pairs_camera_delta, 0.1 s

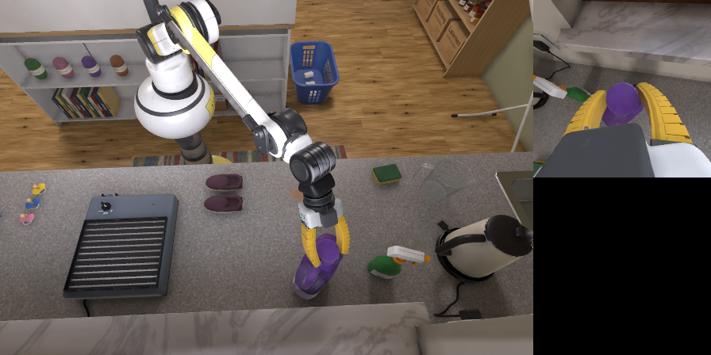R 154 195 698, 23 86 45, -92 34 -18, 56. Camera 972, -1 -50 -87

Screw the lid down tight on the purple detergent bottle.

position x=-1 y=+6 z=+7 rotation rx=+0.3 ry=+5.2 rz=+8.7 grip=-13
